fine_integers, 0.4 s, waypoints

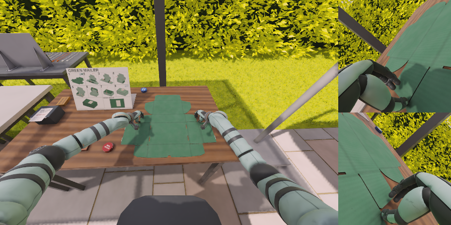R 624 -197 20, 24 9 -97, 90 35 26, 24, tips 13 22 104, 18 58 105, 4 59 105. L 618 196 20, 24 -8 -97, -92 31 -26, 25, tips 12 -21 104, 18 -59 105, 4 -59 105. Base. Head 0 42. Camera 118 0 619, 69 0 -73, 0 -100 0
62355,-19715,1961,16785,24552,3251,2450,1290,2156,10422,1767,5834,10531,351,5896,10548,61772,19620,2020,-17358,24148,-3193,2539,1247,-2057,10424,1769,-5860,10543,360,-5851,10532,0,0,0,-3,7342

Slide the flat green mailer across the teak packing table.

58294,-21673,1906,16785,24582,3237,2753,1290,1903,10470,1765,5853,10534,353,5915,10554,57561,17632,1963,-17357,24186,-3202,2717,1278,-1910,10442,1765,-5864,10464,359,-5846,10536,1,-9,-3,-24,7335
